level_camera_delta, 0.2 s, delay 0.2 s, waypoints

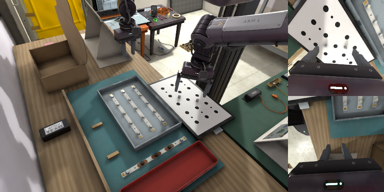R -64 474 752, 0 100 0, -85 0 -53, 34. L 201 520 546, -6 100 -4, -97 -5 22, 106. Base. Camera 593, 1 71 70, 100 -2 0

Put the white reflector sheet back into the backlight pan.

R500500500 L500528500501500500500 B500501500
